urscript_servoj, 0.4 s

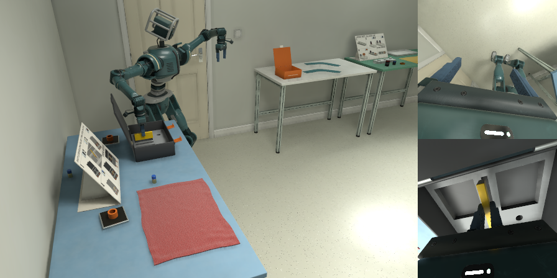R joints 49 94 -66 72 -81 75 -68, 314 -669 98, 1 1 -100, -71 70 0, 13. L joints 148 68 -125 113 116 -101 41, 362 333 334, 0 0 -100, 0 -100 0, 110. Torso joints 416. Base. Camera 1495 -2017 945, -42 78 -46, 89 46 -3
servoj([0.8578, 1.6467, -1.1496, 1.2565, -1.4174, 1.3030, -1.1943]) # right
rq_move(225) # right
servoj([2.5861, 1.1929, -2.1817, 1.9709, 2.0168, -1.7665, 0.7115]) # left
rq_move(0) # left
set_torso([0.416])
set_base([0.000, 0.000, 0.0000])

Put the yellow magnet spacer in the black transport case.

servoj([0.8343, 1.6281, -1.1725, 1.2365, -1.4082, 1.2558, -1.2039]) # right
rq_move(255) # right
